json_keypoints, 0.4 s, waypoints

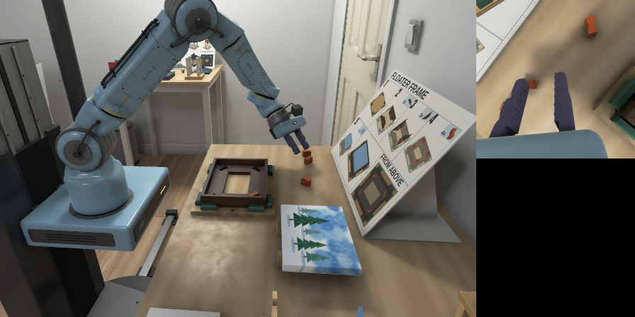R 594 150 863, 53 -45 -72, -65 -76 0, 34. Camera 525 -696 1249, -11 89 -44, 99 11 -3
{"arm": {"points": [531.0, 203.9, 949.7, 611.4, 170.4, 862.9, 576.8, 129.5, 863.1]}}

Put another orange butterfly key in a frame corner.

{"arm": {"points": [548.7, 235.3, 933.3, 631.1, 201.9, 848.4, 597.2, 160.4, 848.7]}}
